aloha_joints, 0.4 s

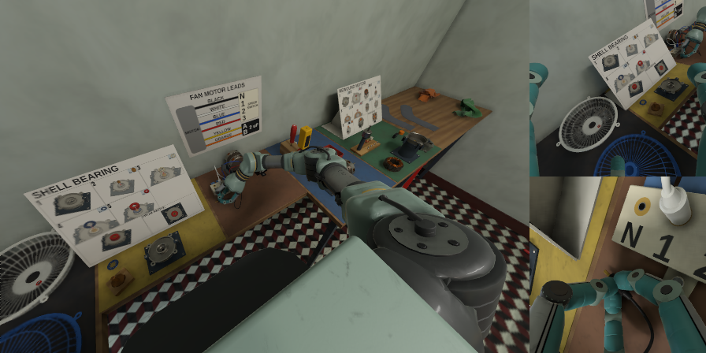R joints 60 34 -86 63 -77 52 -85, 585 -130 15, 14 65 -74, -16 -72 -67, 2, tips 0 -8 142, 10 -2 145, -9 -1 144. L joints -31 46 79 110 -89 101 -152, 283 510 375, 80 -54 -25, -50 -84 21, 142, tips 0 82 147, 71 -41 147, -71 -41 147. Torso joints 442. Base. Head -33 48. Camera 90 -42 675, 57 -37 -74, -54 -84 0
[-0.548, 0.795, 1.376, 1.918, -1.559, 1.755, -2.658, 1.00, 0.000, 0.082, 0.147, 0.071, -0.041, 0.147, -0.071, -0.041, 0.147, 1.047, 0.588, -1.501, 1.097, -1.346, 0.902, -1.487, 0.01, 0.000, -0.008, 0.142, 0.010, -0.002, 0.145, -0.009, -0.001, 0.144, 0.442, 0.000, 0.000, 0.000, -0.572, 0.829]

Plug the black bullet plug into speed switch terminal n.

[-0.549, 0.795, 1.377, 1.917, -1.559, 1.756, -2.660, 1.00, 0.000, 0.082, 0.147, 0.071, -0.041, 0.147, -0.071, -0.041, 0.147, 1.229, 0.634, -1.627, 1.298, -1.531, 0.929, -1.313, 0.07, 0.000, 0.002, 0.135, -0.017, -0.010, 0.127, 0.015, -0.009, 0.128, 0.442, 0.000, 0.000, 0.000, -0.570, 0.829]
